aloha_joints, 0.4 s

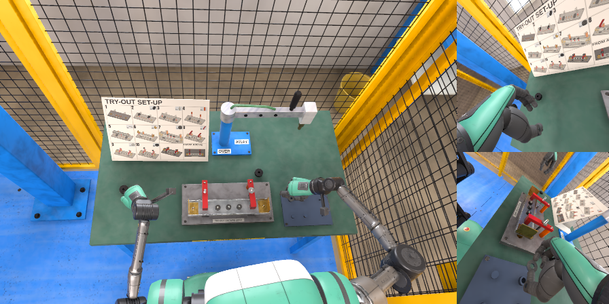R joints 49 66 -67 93 107 -53 -65, 436 -256 80, 0 1 -100, 26 97 1, 10, tips 17 29 107, 18 64 108, 7 44 66, -10 42 58, -21 41 53. L joints 0 23 4 130 1 -99 38, 409 331 169, 0 0 -100, -82 -58 -1, 33, tips 15 -23 125, 23 -71 125, 6 -71 126, -10 -40 66, -21 -39 59. Torso joints 382. Base. Camera 35 126 1336, 44 -10 -89, -5 -100 8
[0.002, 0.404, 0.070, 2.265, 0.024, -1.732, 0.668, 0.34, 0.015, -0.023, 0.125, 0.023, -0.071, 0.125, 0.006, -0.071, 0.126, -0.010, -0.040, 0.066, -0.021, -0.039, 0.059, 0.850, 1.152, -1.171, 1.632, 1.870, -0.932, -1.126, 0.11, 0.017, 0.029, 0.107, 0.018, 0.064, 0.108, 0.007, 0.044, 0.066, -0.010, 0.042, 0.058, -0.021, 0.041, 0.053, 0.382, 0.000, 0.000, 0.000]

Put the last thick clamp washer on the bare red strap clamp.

[0.002, 0.404, 0.071, 2.264, 0.025, -1.731, 0.668, 0.34, 0.015, -0.023, 0.125, 0.023, -0.071, 0.125, 0.006, -0.071, 0.126, -0.010, -0.040, 0.065, -0.021, -0.039, 0.059, 0.954, 0.957, -1.199, 1.743, 1.625, -0.944, -0.733, 0.00, 0.018, 0.033, 0.105, 0.018, 0.061, 0.106, 0.007, 0.044, 0.066, -0.010, 0.042, 0.058, -0.021, 0.041, 0.053, 0.382, 0.000, 0.000, -0.001]
